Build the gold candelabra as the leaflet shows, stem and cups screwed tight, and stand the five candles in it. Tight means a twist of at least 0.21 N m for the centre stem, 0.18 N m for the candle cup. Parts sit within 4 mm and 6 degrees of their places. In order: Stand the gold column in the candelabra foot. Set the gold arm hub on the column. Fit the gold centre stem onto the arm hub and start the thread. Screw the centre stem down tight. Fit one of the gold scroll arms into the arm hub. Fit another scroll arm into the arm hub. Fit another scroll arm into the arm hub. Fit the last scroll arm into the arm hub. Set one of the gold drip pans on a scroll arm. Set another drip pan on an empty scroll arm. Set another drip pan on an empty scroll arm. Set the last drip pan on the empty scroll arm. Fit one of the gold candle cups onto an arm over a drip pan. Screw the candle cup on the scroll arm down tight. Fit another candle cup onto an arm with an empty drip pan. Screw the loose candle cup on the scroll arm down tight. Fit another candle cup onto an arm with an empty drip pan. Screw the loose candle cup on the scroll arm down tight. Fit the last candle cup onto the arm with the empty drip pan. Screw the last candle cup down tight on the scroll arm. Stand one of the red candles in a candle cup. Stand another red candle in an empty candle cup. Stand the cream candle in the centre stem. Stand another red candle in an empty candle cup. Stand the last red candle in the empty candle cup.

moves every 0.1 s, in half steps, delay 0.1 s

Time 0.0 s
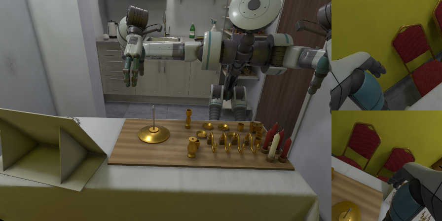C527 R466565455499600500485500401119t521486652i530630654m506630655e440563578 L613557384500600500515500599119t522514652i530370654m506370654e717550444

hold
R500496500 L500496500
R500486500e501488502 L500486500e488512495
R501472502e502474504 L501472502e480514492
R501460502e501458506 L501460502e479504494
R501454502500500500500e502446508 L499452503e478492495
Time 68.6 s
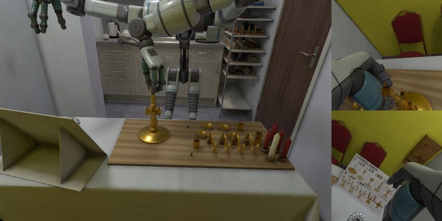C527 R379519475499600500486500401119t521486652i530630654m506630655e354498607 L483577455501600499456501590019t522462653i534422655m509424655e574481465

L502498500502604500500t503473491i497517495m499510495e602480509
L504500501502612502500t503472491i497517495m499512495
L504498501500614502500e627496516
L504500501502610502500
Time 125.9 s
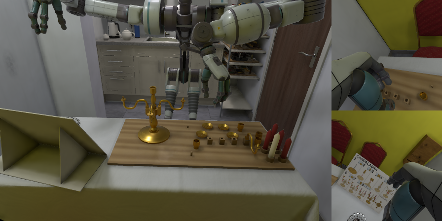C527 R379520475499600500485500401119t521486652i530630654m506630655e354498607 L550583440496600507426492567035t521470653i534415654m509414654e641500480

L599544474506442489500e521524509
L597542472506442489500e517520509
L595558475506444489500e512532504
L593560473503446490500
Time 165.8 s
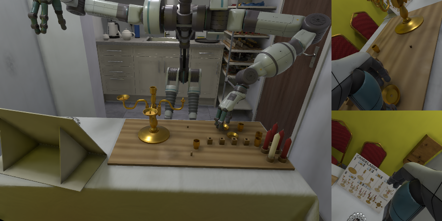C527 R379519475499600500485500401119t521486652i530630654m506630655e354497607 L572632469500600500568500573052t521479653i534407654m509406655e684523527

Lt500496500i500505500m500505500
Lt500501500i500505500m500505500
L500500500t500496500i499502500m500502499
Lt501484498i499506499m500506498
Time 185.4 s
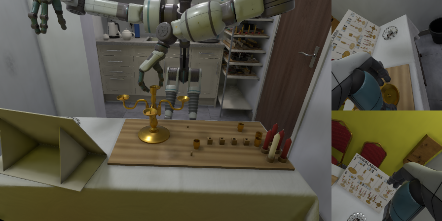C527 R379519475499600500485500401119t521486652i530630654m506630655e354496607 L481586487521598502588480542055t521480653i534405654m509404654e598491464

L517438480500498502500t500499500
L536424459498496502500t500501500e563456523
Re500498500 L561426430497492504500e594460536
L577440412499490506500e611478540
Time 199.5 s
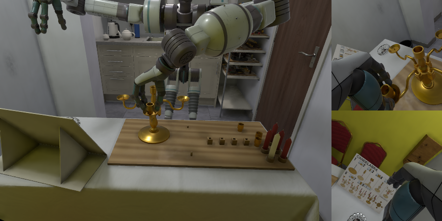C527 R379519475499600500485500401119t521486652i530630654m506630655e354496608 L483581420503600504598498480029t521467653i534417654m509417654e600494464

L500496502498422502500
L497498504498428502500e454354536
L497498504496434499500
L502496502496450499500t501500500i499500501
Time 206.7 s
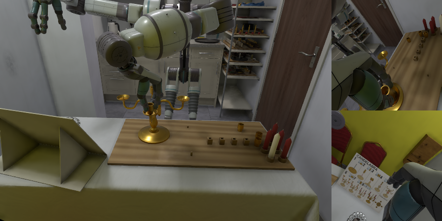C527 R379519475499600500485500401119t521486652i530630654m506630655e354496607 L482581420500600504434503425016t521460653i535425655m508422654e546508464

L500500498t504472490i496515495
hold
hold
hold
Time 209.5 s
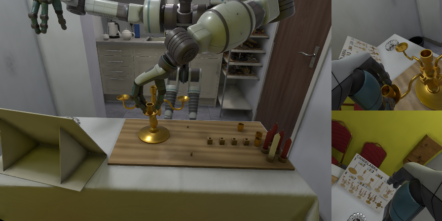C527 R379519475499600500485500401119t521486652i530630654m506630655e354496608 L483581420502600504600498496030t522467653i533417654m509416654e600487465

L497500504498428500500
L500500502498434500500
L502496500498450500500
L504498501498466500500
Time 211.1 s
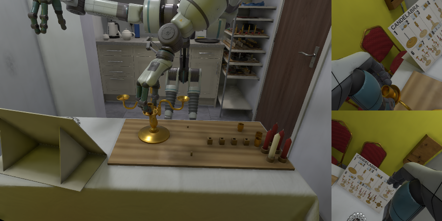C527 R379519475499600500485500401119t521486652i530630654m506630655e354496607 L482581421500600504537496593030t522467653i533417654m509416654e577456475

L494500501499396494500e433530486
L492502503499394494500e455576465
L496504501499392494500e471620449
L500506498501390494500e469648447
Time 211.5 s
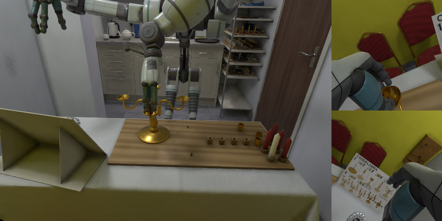C527 R378519475499600500485500401119t521486652i530630654m506630655e354496608 L481580421499600503468496595030t522467653i533417654m509416654e568469469

L502506498501392494500e453626463
L502504502501428494500
L497500506501470494500
hold
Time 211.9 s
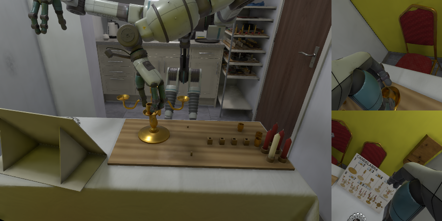C527 R379519474499600500485500401119t521486652i530630654m506630655e354497607 L482581420500600503420498559030t522467653i533417654m509416654e562485465

hold
hold
hold
L500502498
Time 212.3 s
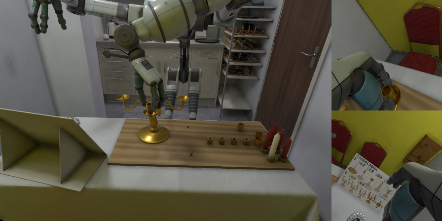C527 R379519475499600500485500401119t521486652i530630654m506630655e354497607 L482581421501600503420498560030t522467653i533417654m509416654e561485465

L500504498
hold
L502502500
hold
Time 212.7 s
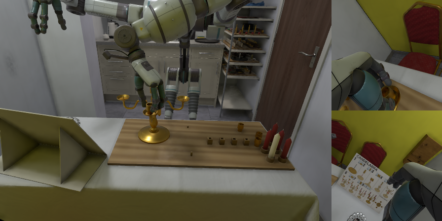C527 R379519475499600500485500401119t521486652i530630654m506630655e354497607 L482581420501600504420498560030t522467653i533417654m509416654e561485465

hold
hold
L500500500500502500500t500498500i500502500m500502500
L500500500500504500500t500496500i500504500m500504500
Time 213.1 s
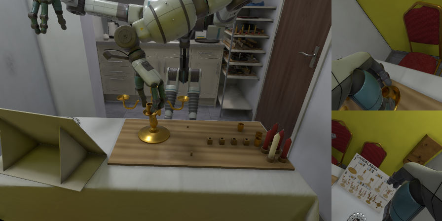C527 R379519475499600500485500401119t521486652i530630654m506630655e354497607 L482581420501600504420498560030t522467653i533417654m509417654e561485465

L500500500500510500500m500504500
L500500500500520500500t500496500i500504500m500504500
L500500500502542502500t500501500i500504500m500504500
L502500500501568504500i500504500m500499500
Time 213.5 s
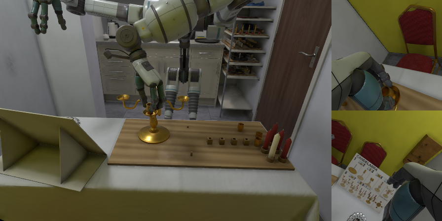C527 R379519475499600500485500401119t521486652i530630654m506630655e354497607 L482581420501600504430498571022t522464653i533422654m509421655e565484464

L504500501501592504500i500504500m500499500e589478501
L504500503501606506500i500501500
L504498503501614506500t500489498i499504499m500506499e616488507
L503502505501616506500t501479494i499508497m500510496
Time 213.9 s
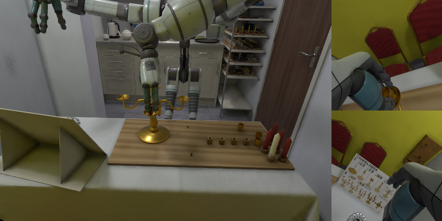C527 R379519475499600500485500401119t521486652i530630654m506630655e354497607 L482582420502600504491496600021t522464653i533424655m509422654e584481465

L502500502501610506500t502472491i498513496m499513495e608512510
L502500500503602508500t502475491i498513495e587510511
Re500494502 L504500499503588508500t502475492m499513495e561496513
L504498499501574506500i498514495
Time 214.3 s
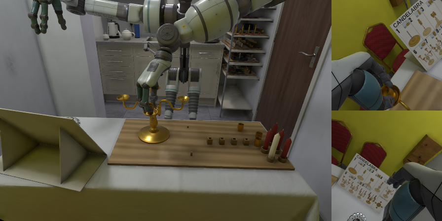C527 R379519475499600500485500401119t521486652i530630654m506630655e354496608 L483582421502600504558496581017t522462653i533425654m508423654e600481467

L502500500501562504500
L500500498501556504500
L501500496501556504500e535558495
L500500498501556504500e536598489
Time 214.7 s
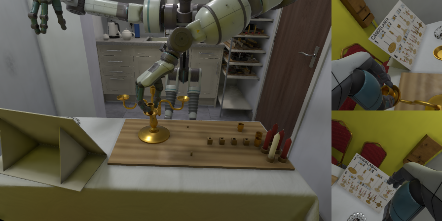C527 R379519475499600500485500401119t521486652i530630654m506630655e354496608 L483582421502600503589497546017t522462653i534425654m508424654e606487467

L500500498503556505500e534622489
L500500498503556505500
L500500498504560503500
L500500500502568502500
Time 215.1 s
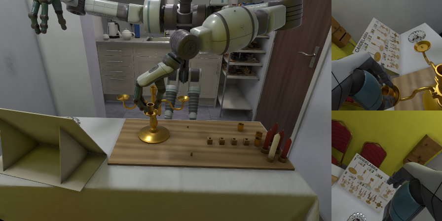C527 R379519475499600500485500401119t521486652i530630654m506630655e354497607 L483582420501600503600499508016t522462653i534425654m508424654e610507465

L498500498502574502500
L498500498502582502500e437558487
L498500498502594502500
L498500498504604503500e387530484
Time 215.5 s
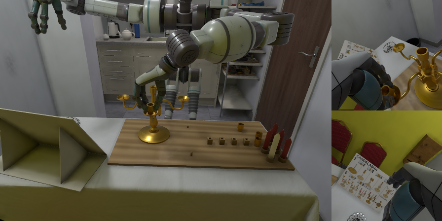C527 R379519475499600500485500401119t521486652i530630654m506630655e354496608 L483582420500600503587502450016t522461653i534425654m508424654e599520463

L498502498504610503500
L496500497502614500500e352500491
L496500499500616500500
L496498499500616500500e348482504
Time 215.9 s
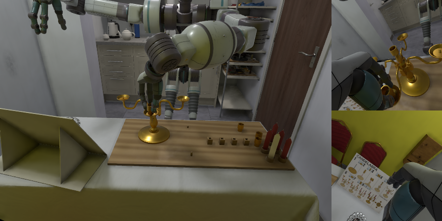C527 R379519475499600500485500401119t521486652i530630654m506630655e354496607 L483582420498600503536504407016t522461653i534425654m508424654e573522461

L496498499500616498500
L496498499498612498500e385458516
L498500500498608498500t501475491e411430517
L500496498498602500500e431416514
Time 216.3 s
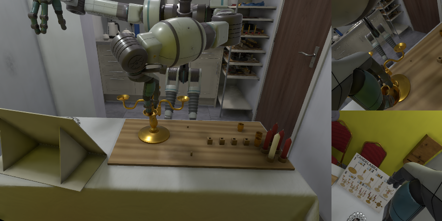C527 R379519475499600500485500401119t521486652i530630654m506630655e354496607 L482582420499600504460503408016t522461653i534425654m508424654e552515463

L500498500500572498500
hold
Lt502477492m500511495
Lt501484495i498510497m501508497
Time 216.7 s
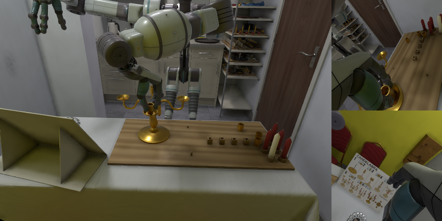C527 R379519475499600500485500401119t521486652i530630654m506630655e354496607 L482582420500600505434504425016t522461653i534425654m508424654e546508464

hold
L500498500t501482494i497511496m500509496
Lt501489497i498507498m500506498
Lt500498500i500501500m500501500
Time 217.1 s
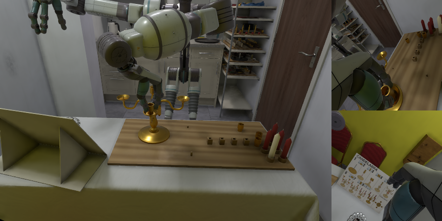C527 R379519475499600500485500401119t521486652i530630654m506630655e354496608 L482582420501600504434504425017t521462653i534425654m509423654e546508464

L500500498498498500500t501500500i501500500m500499500
L500500500498494500500t501500500i500499500
L500500500500480500500t500500499e504500499
L502500500500454498500t500501500i500499500m500499500
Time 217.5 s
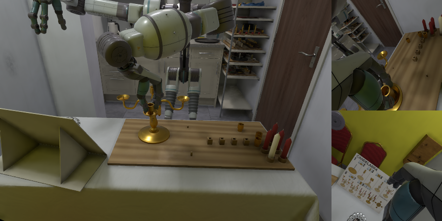C527 R379519475499600500485500401119t521486652i530630654m506630655e354496607 L482582420501600504438503421021t521463653i534423655m509421655e547508464

L502500500500426498500t500504500i500496500m500496500e530514490
L502502500500402498500t500504500i500495499m500496499
L502500498498388498500t500504500e589510483
L504500499500382498500t500501500i500497500m500499500e614500482
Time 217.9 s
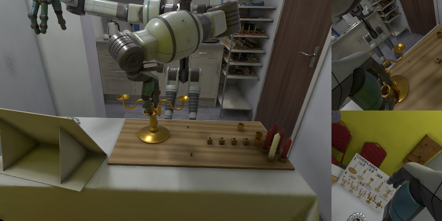C527 R379520475500600500485500401119t521486652i530630654m506630655e354497607 L482582420502600503495503400029t521467653i534418654m509417654e557511462

L504498501500382500500
L504500503500382500500i499499500e647488493
L502498502500382500500i499500500e647472503
L502496502500382502500
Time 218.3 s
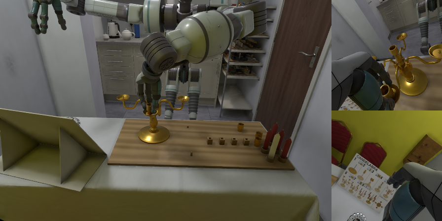C527 R379519475500600500485500401119t521486652i530630654m506630655e354497607 L483582420503600503569500428030t521468653i534417654m509417654e582507460

L502498502498386502500e621444518
L500496502498396502500
L500496502498406502500e557406524
L499498504497416504500e523388526
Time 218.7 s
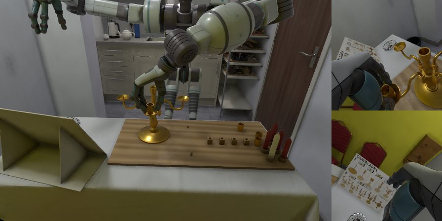C527 R379519475499600500485500401119t521486652i530630654m506630655e354497607 L483582420503600504600498492030t521467653i533417654m509417654e600493464

L497498504498424502500
L497496504498430500500
L499502504498438500500e405348545
L500498500496454499500
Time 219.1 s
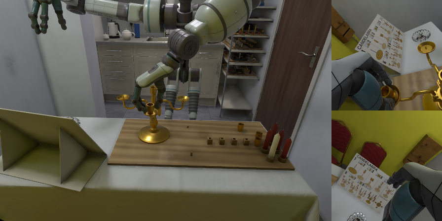C527 R379519475499600500485500401119t521486652i530630654m506630655e354496608 L482582421501600505591498541030t521467653i533417654m509417654e591466471

L502498498496468497500e414410538
L504496499498474498500e439440530
L504500501500476498500e459462520
L502500500500476500500e474478512
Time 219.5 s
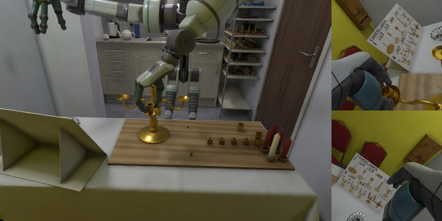C527 R379519475499600500485500401119t521486652i530630654m506630655e354496607 L482582421501600504581497559030t521467653i533417654m509417654e578453477

L500500502498478498500e483488508
L498500500498476498500e483488508
L498500502500476498500e483488508
L498500500500476500500e492494503
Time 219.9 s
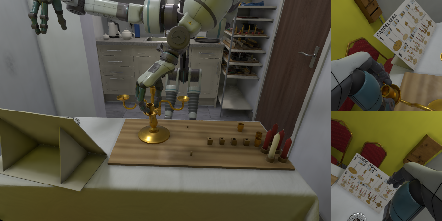C527 R379519475499600500485500401119t521486652i530630654m506630654e354496607 L482582421501600504569496572030t521467653i533417654m509417654e575451478

L498500502500462498500e513514492
L498500500498442498500e521536479
L500500498498424498500
L499498496498412498500e450504499
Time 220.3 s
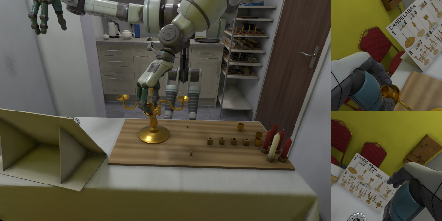C527 R379519475499600500485500401119t521486652i530630654m506630655e354496607 L482582420500600504540496591030t521467653i533417654m509417654e577455475

L496500499499402496500e425506499
L493502503499396494500e442546480
L496502501499394494500e470592457
L500506500499392494500e477628446
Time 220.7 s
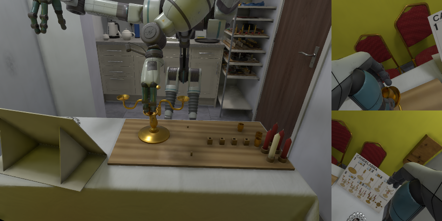C527 R378520475499600500485500401119t521486652i530630654m506630655e354496607 L481581421499600503472496596030t521468653i533417654m509417654e567463472

L503504496501388492500e469640451
L502506500503400492500e454612467
L499504504503440494500
hold
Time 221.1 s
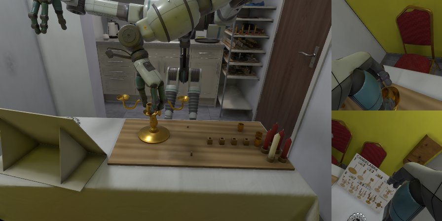C527 R379520474499600500485500401119t521486652i530630654m506630655e354497607 L482582420500600503420498560030t521468653i533417654m509417654e562484465

hold
hold
hold
hold
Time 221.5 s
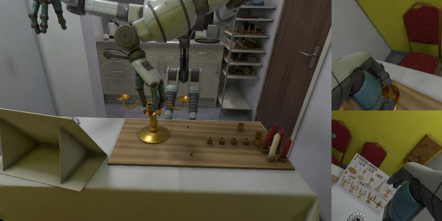C527 R379519475499600500485500401119t521486652i530630654m506630655e354497607 L482582420500600504420498560030t521468653i533417654m509417654e561484465

L500502500500502500500t500498500i500502500m500502500
L500500500500504500500t500496500i500504500m500504500
L500498502500510500500i500504500m500504500
L500498500500520500500t500497500i500504500m500504500
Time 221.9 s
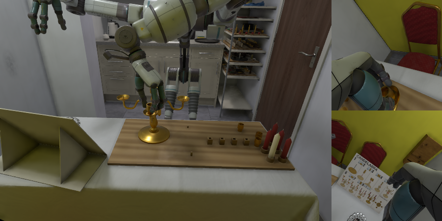C527 R379519475499600500485500401119t521486652i530630654m506630655e354497607 L482582420501600504422498563024t521465653i533420654m509420654e561483465

L500500500500544502500t500497500i500504500m501500500
L500502500502568502500t500501500i500504500m500499500e574510491
L502500502501592504500i500505500
L504502503501606506500i500502500
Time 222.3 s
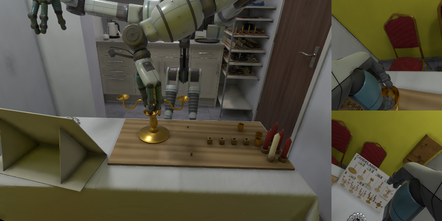C527 R379520475500600500485500401119t521486652i530630654m506630655e354497607 L482582420502600504455497589023t522465653i534424655m509420655e573484464

L504498503501614506500t501489498i499504499m500505499e622494506
L504500503501614506500t502478494i499507497m500510496
L502498502501606508500t502472491i498512495m499513495e603508511
L502502500501598508500t501474491i498513495
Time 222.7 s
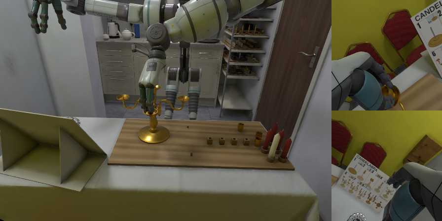C527 R379519475499600500485500401119t521486652i530630654m506630655e354497607 L482582421502600504529496596017t523461653i534425654m509422654e595485465

L500498498501586506500m499513495
L502500498503574507500
L502498498503564505500t501475491e536514505
L502498498501560504500
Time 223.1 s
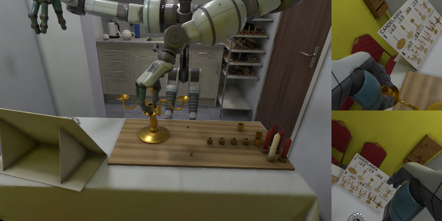C527 R379519475499600500485500401119t521486652i530630654m506630655e354497607 L483582421502600504574496567017t523461653i534426654m508422654e605488466

L498498498501558504500
L501500496501558504500e525572494
L501498496503558505500
L501500496503558505500
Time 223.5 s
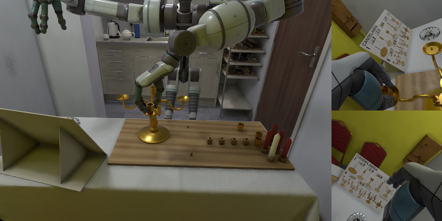C527 R379520475499600500485500401119t521486652i530630654m506630655e354497607 L483582421501600503595498532017t523461653i534426654m508422654e609499466

L501498496503562505500
L498500498502568502500e475574490
L498500498502574502500t499475491m500512495
L499498496502584502500e434554484
